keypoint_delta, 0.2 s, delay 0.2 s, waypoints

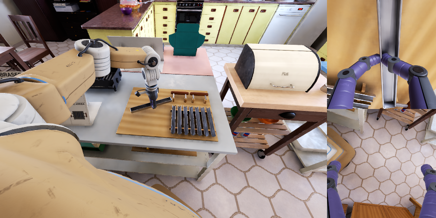R 440 178 -101, 14 90 41, 97 -21 12, 126, tips 0 -74 146, 0 74 147. L -66 548 510, -4 99 10, -37 -10 92, 0, tips 0 6 145, 0 -7 145. Base. Head 34 49. Camera 611, 0 75 66, 100 0 0

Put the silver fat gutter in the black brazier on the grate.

R500500500500500500500500500 L447434509498499503501500494t500476485i500536475 B501499501
